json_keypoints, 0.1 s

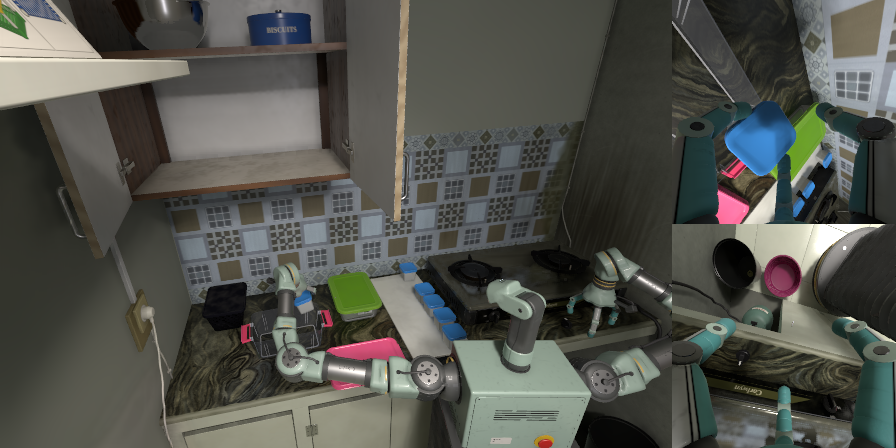R 325 -399 1014, 0 0 -100, 0 100 0, 118, tips 0 -67 147, 58 34 146, -58 34 146. L 480 626 1042, 67 -2 -74, 70 36 62, 83, tips 0 49 147, 43 -24 146, -43 -25 147. Base. Camera -636 398 1864, 90 6 -43, 4 -100 -4
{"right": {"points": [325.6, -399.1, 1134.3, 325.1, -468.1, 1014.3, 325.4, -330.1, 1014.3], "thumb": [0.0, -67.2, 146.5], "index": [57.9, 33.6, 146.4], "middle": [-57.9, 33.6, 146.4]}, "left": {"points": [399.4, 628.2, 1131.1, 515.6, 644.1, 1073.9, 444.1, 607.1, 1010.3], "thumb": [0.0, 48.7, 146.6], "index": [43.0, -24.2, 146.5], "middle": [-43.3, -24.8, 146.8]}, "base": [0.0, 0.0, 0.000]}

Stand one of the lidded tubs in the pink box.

{"right": {"points": [325.6, -399.1, 1134.3, 325.0, -468.0, 1014.3, 325.3, -330.4, 1014.3], "thumb": [0.0, -67.6, 146.3], "index": [57.7, 33.3, 146.2], "middle": [-57.7, 33.3, 146.2]}, "left": {"points": [394.5, 637.8, 1126.3, 505.6, 651.0, 1064.5, 444.5, 618.9, 1010.2], "thumb": [0.0, 48.7, 146.5], "index": [37.4, -23.4, 145.7], "middle": [-36.3, -23.8, 146.8]}, "base": [0.0, -0.1, 0.000]}
